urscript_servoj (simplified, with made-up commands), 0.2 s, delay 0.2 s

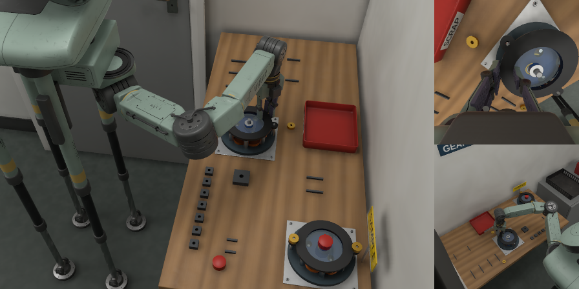R joints 44 103 -82 112 -75 92 -62, 661 109 78, 0 0 -100, -75 -66 0, 26. Torso joints 594. Base. Camera 666 -957 1140, -10 65 -76, 99 15 0
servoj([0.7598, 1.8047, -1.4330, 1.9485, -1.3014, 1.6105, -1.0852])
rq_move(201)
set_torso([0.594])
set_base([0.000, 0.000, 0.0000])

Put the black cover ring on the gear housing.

servoj([0.7588, 1.7971, -1.4454, 1.9535, -1.3134, 1.6019, -1.0840])
rq_move(223)
set_base([0.000, 0.000, -0.0002])
